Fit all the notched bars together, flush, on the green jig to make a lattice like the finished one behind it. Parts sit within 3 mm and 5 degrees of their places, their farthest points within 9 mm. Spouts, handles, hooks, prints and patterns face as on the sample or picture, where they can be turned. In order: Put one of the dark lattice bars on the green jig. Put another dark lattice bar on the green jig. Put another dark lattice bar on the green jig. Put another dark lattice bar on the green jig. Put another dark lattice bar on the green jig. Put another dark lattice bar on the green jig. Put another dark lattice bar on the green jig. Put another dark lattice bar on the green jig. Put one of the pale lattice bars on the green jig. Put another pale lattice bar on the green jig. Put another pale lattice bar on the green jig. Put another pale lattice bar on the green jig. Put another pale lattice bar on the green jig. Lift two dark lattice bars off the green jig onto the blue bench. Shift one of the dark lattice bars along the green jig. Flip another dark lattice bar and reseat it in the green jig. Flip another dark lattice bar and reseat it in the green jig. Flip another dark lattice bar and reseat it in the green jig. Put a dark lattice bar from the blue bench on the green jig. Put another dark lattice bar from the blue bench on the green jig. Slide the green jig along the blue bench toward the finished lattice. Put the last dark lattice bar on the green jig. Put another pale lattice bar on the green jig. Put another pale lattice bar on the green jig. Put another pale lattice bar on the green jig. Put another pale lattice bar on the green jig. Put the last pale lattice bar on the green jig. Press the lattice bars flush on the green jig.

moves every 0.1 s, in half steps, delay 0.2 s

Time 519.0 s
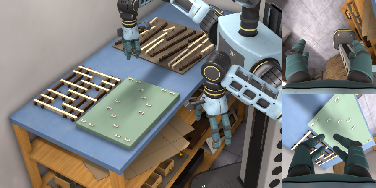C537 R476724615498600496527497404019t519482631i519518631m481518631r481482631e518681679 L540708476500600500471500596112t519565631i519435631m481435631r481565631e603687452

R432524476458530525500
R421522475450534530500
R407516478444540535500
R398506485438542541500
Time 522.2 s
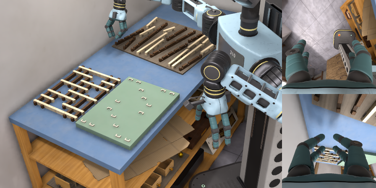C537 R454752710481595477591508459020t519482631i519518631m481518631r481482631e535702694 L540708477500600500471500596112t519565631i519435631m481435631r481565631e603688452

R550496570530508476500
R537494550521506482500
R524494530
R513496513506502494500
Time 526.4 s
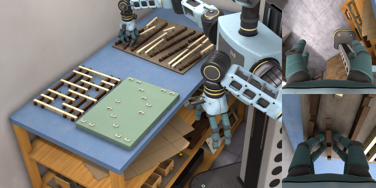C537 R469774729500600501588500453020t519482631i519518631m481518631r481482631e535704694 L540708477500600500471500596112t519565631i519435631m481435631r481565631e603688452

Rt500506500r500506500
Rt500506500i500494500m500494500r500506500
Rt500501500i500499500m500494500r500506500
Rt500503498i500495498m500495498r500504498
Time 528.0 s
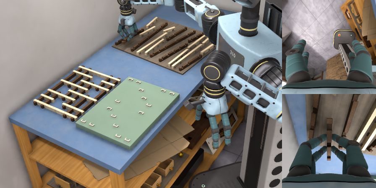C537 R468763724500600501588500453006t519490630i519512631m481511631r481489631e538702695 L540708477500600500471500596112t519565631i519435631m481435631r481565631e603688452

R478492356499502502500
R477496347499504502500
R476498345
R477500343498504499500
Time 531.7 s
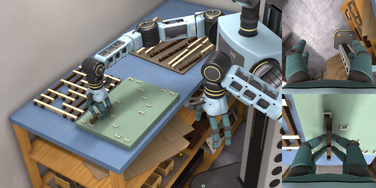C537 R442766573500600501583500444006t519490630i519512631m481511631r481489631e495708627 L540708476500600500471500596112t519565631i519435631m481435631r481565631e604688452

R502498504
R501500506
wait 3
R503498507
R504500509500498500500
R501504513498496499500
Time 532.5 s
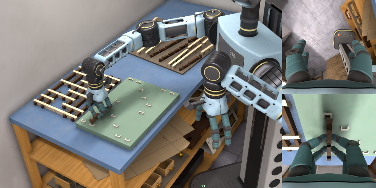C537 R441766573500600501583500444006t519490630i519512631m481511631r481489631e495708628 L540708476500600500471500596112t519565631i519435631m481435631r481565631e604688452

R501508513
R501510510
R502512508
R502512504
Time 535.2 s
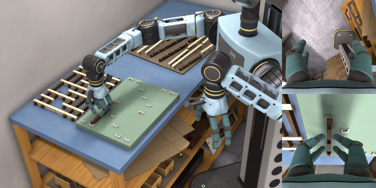C537 R442764576500600500584500445021t519482632i519518631m481518631r481482631e495707631 L540708476500600500471500596112t519565631i519435631m481435631r481565631e604688452

R560496607500506500500
R570498621501506498500
R576500630499506497500
R578500633499506497500
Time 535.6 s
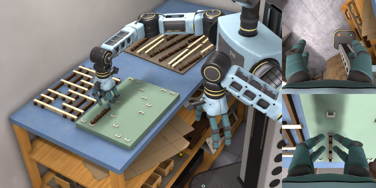C537 R449763589499600500583501444020t519482631i519518631m481518631r481482631e496707646 L540708476500600500471500596112t519565631i519435631m481435631r481565631e604688452

R579500636501506498500e573486630
R579500636501508498500e585484623
R579500636501508498500
R580500634
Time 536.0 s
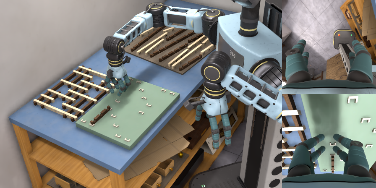C537 R461763609499600500581501441021t519482631i519518631m481518631r481482631e505707668 L540708476500600500471500596112t519565631i519435631m481435631r481565631e604688452

R580500634502506497500
R580500634502506497500
R577500635501508498500
R577500635501508498500
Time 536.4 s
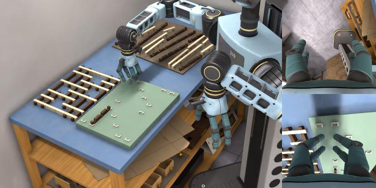C537 R473763629499600500579500438021t519482631i519518631m481518631r481482631e521704686 L540708476500600500471500596112t519565631i519435631m481435631r481565631e604688452

R577500635501508498500
R580500634501506498500
R580500634501506498500
R580500634501506498500
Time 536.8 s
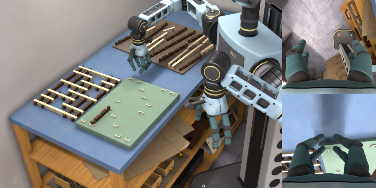C537 R485763650499600500576500435021t519482631i519518631m481518631r481482631e542702697 L540708477500600500471500596112t519565631i519435631m481435631r481565631e603688452

R579500636501508498500e634486503
R577498635
R577498635501508498500
R578500633
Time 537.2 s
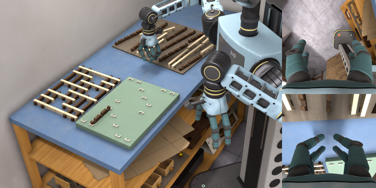C537 R497763671500600499574500432021t519482631i519518631m481518631r481482631e564698700 L540708477500600500471500596112t519565631i519435631m481435631r481565631e603688452

R578500633503508499500e594492475
R578500633e584492473
R576500627503506499500e571496474
R571502619501506498500e555496478
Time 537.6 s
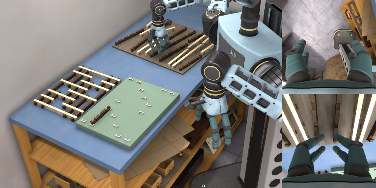C537 R509763692500600499571499430021t519482631i519518631m481518631r481482631e582697697 L540708477500600500471500596112t519565631i519435631m481435631r481565631e603687452

R562508604500506500500e542502482
R551516587
R539520565503504499500
R529520547
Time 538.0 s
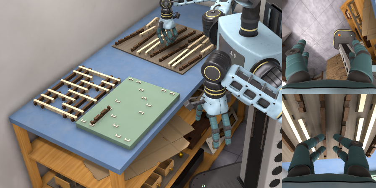C537 R519764710500600499569499428021t519482631i519518631m481518631r481482631e592696694 L540708477500600500471500596112t519565631i519435631m481435631r481565631e603688452

R519514529503502499500
R511508516
hold
hold
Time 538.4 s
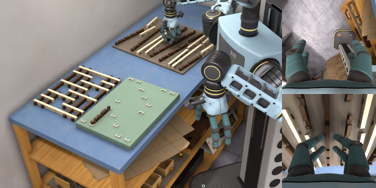C537 R524767717500600500568500427021t519482631i519518631m481518631r481482631e594697693 L540708477500600500471500596112t519565631i519435631m481435631r481565631e603688452

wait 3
R501500498
R499500497
hold
R499500497
hold
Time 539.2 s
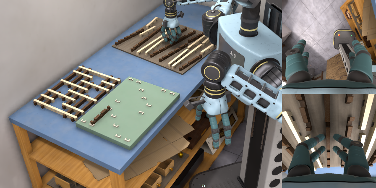C537 R524767718500600500568500427021t519482631i519518631m481518631r481482631e594697693 L540708477500600500471500596112t519565631i519435631m481435631r481565631e603688452

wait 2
R499508502
R498518503
R498530503
R499534502
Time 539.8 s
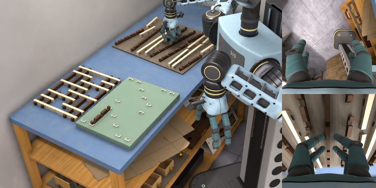C537 R524768717500600500568500427021t519482631i519518631m481518631r481482631e594697693 L540708477500600500471500596112t519565631i519435631m481435631r481565631e603688452

R500530500
R500522500
R502512501
R502506501
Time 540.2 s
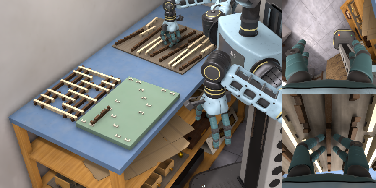C537 R523772718500600500568500427021t519482631i519518631m481518631r481482631e593698694 L540708477500600500471500596112t519565631i519435631m481435631r481565631e603688452

hold
Rt500504500i500496500m500495500r500505500
hold
Rt500504500i500496500m500495500
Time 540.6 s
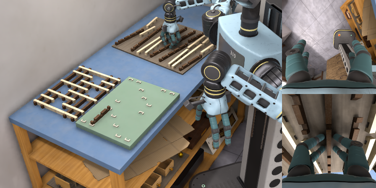C537 R523774718500600500568500427020t519482631i519518631m481518631r481482631e592698694 L540708477500600500471500596112t519565631i519435631m481435631r481565631e603688452

Rt500504500i500496500m500495500r500505500
Rt500504500i500496500m500495500r500505500
Rt500504500i500496500m500499500r500502500
Rt501500500i500499500m500498499
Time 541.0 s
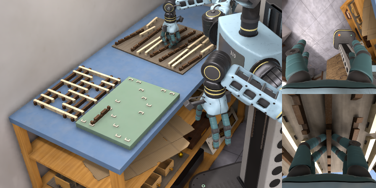C537 R523774718500600500568500427011t519487631i519514631m481513631r481487631e592698694 L540708477500600500471500596112t519565631i519435631m481435631r481565631e603688452

Rt500504498i500492497m500490496r500509496
Rt500509495i500485493m500483492r500516492
Rt500512494i500481491m500479490r500520490
R501498498
R501490498e503506499
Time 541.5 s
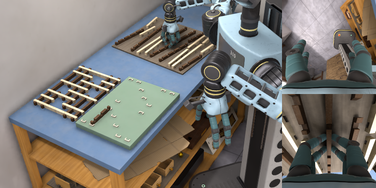C537 R523774718500600500568500427007t519489630i519512631m481511631r481489631e592698694 L540708477500600500471500596112t519565631i519435631m481435631r481565631e603688452

R501480498t500510496
R499460497
R496446491
R486438477
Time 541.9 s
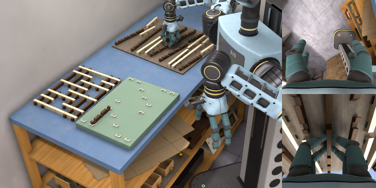C537 R523772718500600500568500427006t519489630i519512631m481511631r481489631e593698694 L540708477500600500471500596112t519565631i519435631m481435631r481565631e603687452

R474442459500498500500
R457456434500496500500e483498508
R443470411
R431484392500494500500
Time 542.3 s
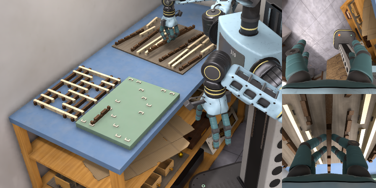C537 R521763714500600500568500427006t519489630i519511631m481511631r481489631e593696693 L540708477500600500471500596112t519565631i519435631m481435631r481565631e603687452

R423492382499494502500
R421498376497492501500
R418498372497492501500e410512526
R418498372497492501500
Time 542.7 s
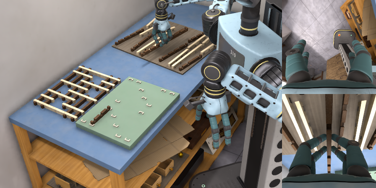C537 R510761698500600501570501429006t519489630i519511631m481511631r481489631e587696696 L540708477500600500471500596112t519565631i519435631m481435631r481565631e603687452

R419498370500492500500
R417498371499492502500
R418500369499492502500
R419500370497494501500
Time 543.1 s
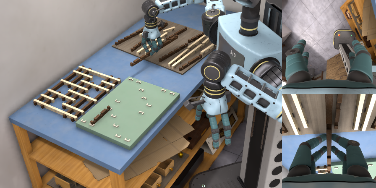C537 R497760678500600501573500432006t519489630i519511631m481511631r481489631e572697700 L540708477500600500471500596112t519565631i519435631m481435631r481565631e603687452

R419498370497494501500
R418498372497494501500
R418498372499492502500
R418498372499492502500
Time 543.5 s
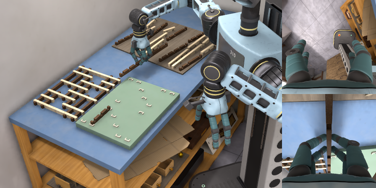C537 R483760658501600500576500435006t519489630i519511631m481511631r481489631e551700699 L540708477500600500471500596112t519565631i519435631m481435631r481565631e603687452

R417498371499492502500
R417498371499492502500
R419500370499492502500e381516407
R418498372499492502500e391510399
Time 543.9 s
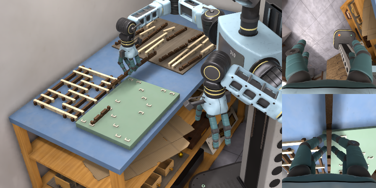C537 R470760639501600500578500438006t519489630i519511631m481511631r481489631e529703691 L540708477500600500471500596112t519565631i519435631m481435631r481565631e604687452

R419498374e401506391
R422498381501494503500e415502391
R428498390501494503500
R439502406501494503500
